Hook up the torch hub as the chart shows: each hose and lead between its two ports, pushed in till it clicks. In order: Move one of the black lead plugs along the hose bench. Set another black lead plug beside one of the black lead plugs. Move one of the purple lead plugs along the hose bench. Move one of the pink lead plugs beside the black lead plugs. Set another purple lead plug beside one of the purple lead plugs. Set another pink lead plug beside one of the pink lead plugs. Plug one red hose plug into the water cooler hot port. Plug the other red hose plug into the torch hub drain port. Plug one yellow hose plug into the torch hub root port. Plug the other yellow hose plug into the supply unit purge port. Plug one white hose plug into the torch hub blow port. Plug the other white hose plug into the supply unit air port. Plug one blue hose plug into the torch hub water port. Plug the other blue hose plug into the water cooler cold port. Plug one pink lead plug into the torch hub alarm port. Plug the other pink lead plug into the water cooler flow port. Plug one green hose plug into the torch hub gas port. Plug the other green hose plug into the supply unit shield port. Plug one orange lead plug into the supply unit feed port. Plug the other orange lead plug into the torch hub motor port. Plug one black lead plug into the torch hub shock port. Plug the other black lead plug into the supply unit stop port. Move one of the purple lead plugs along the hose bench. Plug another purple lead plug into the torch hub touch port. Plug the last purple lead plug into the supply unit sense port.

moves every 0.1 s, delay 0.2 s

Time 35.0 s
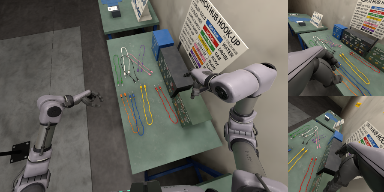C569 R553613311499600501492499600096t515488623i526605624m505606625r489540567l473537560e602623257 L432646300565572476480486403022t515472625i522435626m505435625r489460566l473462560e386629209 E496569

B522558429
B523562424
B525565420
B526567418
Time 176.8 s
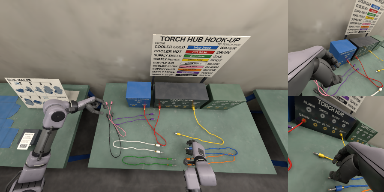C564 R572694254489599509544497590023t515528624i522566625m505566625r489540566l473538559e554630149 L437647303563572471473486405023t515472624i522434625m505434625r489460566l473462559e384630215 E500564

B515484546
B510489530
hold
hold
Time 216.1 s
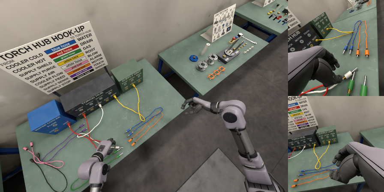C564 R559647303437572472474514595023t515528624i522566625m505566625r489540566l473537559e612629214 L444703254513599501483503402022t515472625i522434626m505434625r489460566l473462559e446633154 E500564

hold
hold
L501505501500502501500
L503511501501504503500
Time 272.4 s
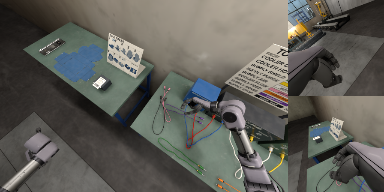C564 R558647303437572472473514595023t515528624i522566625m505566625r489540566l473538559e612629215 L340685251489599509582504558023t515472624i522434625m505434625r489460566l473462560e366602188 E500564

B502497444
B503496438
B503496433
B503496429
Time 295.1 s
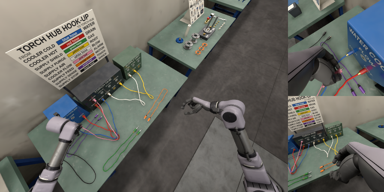C564 R558647303437572472473514595023t515528624i522566625m505566625r489540566l473538559e611630215 L386684286521586546556450567009t515468624i522441625m505446625r488457556l472460551e393637199 E500564

hold
hold
L494500504503505503500
L487500508505509506500
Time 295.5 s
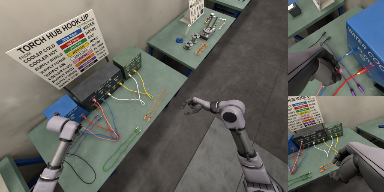C564 R558647303437572472473514595023t515528624i522566625m505566625r489540566l473538559e611630215 L385684286521586547556450566009t515468624i522441625m505446625r488457556l472460551e393637199 E500564

L482500512506511508500
L479500515506511507500
L480500515505508505500
L482500513503504503500
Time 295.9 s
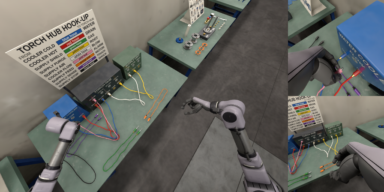C564 R558647303437572472473514595023t515528624i522566625m505566625r489540566l473538559e611630215 L379684291520584550569452553009t515468624i522441625m505446625r488457556l472460551e391635198 E500564

L487500510
L492500508
L494500505
L495499504501500500500
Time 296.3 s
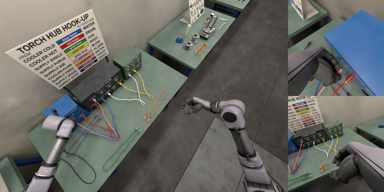C564 R558647303437572472473514595023t515528624i522566625m505566625r489540566l473538559e611630215 L373684296520583551572452550009t515468624i522441625m505446625r488457556l472460551e389634201 E500564

L497499503
hold
hold
L499499501500500501500
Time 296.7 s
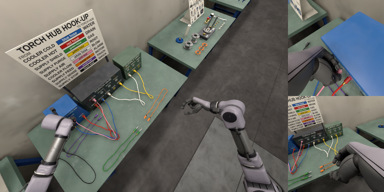C564 R558647303437572472473514595023t515528624i522566625m505566625r489540566l473538559e611630215 L372684297520583552572452549009t514468624i521441625m505446625r488457556l472460551e388634202 E500564

hold
hold
hold
L498498503t502484494i500506498m500510494
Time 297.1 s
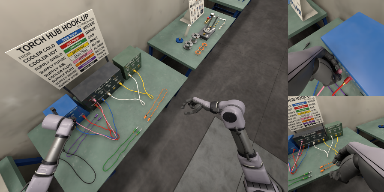C564 R558647303437572472473514595023t515528624i522566625m505566625r489540566l473538559e611630215 L372684296520583552573452549009t514468624i521442625m505445625r488457556l472460551e389634202 E500564

L496498504t504473489i499512496m500516491r500501501
L496498505t505466484i499515494m500518489
L496497505501500501500t505466484m500518489
L495496506502500501500t506465483i499515493m500520488
L495496507r500499499
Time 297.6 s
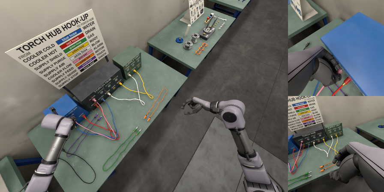C564 R558647303437572471473514595023t515528624i522566625m505566625r489540566l473538559e611630215 L371684297520583552573452550007t514467624i521443624m505446625r488458556l472460551e389634203 E500564

L495495508
L496495508
Lt506465483i499516493m500518490
hold
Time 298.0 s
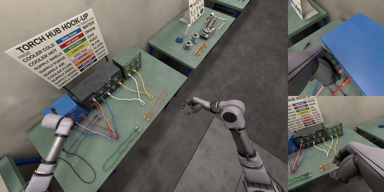C564 R558647302437572471473514595023t515528624i522566625m505566625r489540566l473538559e611629215 L371684297519583552572452550007t514467624i521443624m505446625r488457556l472460551e389634203 E500564

hold
L497495509
L499495511
L499494511
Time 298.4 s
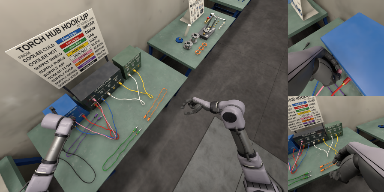C564 R558647302437572471473514595023t515528624i522566625m505566625r489540566l473538559e611629215 L371684297519583552572452550007t514466624i521443624m505446625r488457556l472460551e389634203 E500564

L499493511
L497492509
L496491508
L494492506
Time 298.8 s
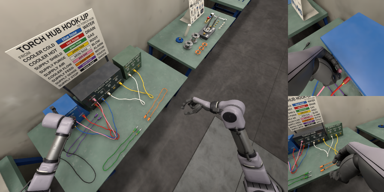C564 R558647302437572471473514595023t515528624i522566625m505566625r489540566l473538559e611629215 L372684298519583552572452551007t515465623i522441625m505445625r488457556l472460551e389635204 E500564

L494492505
L494493505
L494493506
hold
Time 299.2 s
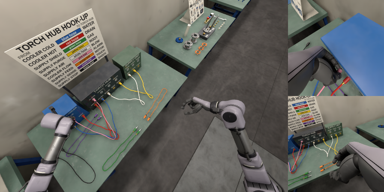C564 R558647303437572471473514595023t515528624i522566625m505566625r489540566l473538559e611629215 L371683297520583552572452550007t516465623i522441625m505445626r488457556l472460551e388633203 E500564

hold
L493495505
L492496504
L491498504
L492499505
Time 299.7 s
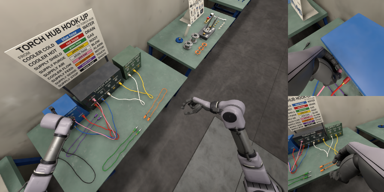C564 R558647303437572471473514595023t515528624i522566625m505566625r489540566l473538559e611630215 L371683297520583552572452550007t515466624i521443625m505446625r488457556l472460551e387633203 E500564

L494500506
L495500508
L497500509
L498500510
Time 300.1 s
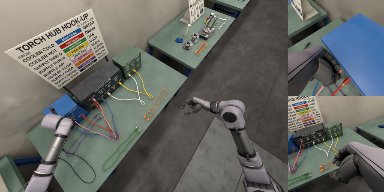C564 R558647302437572471473514595023t515528624i522566625m505566625r489540566l473538559e611630215 L371684297518583552572452550007t514466624i521444624m505446625r488457556l472460551e389634203 E500564

hold
L497499510
hold
hold
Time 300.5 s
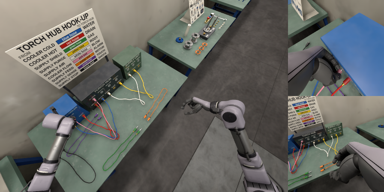C564 R558647302437572471473514595023t515528624i522566625m505566625r489540566l473538559e611630215 L371684297518583552572453550007t514466624i521443624m505446625r488457556l472460551e390635204 E500564

L498499505500502499500t502481493i499508497m500510495
L499499501t500501500i500501500m500501500
L499500500i500499500m500499500
L499500501
L499500502500501499500t500499500i500499500
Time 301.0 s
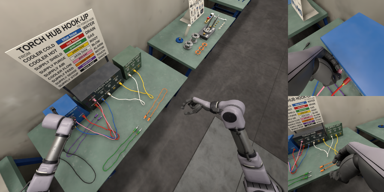C564 R558647303437572472473514595023t515528624i522566625m505566625r489540566l473538559e611630215 L371684297519583552572452550010t515469624i521443625m505445626r488457556l472460551e389634202 E500564

L500500502499499498500t500500499i500498500m500499500
L503500500494491493500t500503499i501494500m500495499
L507501499490483488500t500505499i501489500m500490499r500502504l500501504
L507501499492486490500t500504501i501492501r500501505
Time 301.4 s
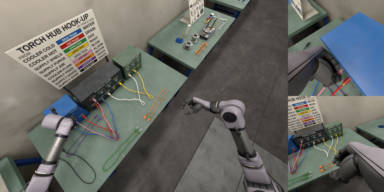C564 R558647303437572472473514595023t515528624i522566625m505566625r489540566l473538559e611630215 L372684296520584550568451555013t515470624i522440625m505443626r488457556l472460551e389634205 E500564

Lt500501501i500497501r500501505l500501505
Lt500499501i500501501r500501506l500501504
Lt500498500i500502500l500501504
Lr500501504
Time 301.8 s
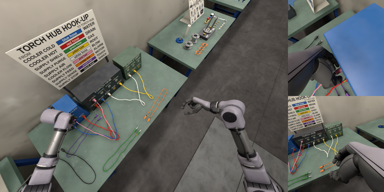C564 R558647303437572472473514595023t515528624i522566625m505566625r489540566l473538559e611630215 L374685296521586547556450566025t515474624i522433625m505434625r488458561l473461556e389635209 E500564

Lr500501502
Lt500498500i500502500m500501500
Lt500495500i500505500m500504500
hold
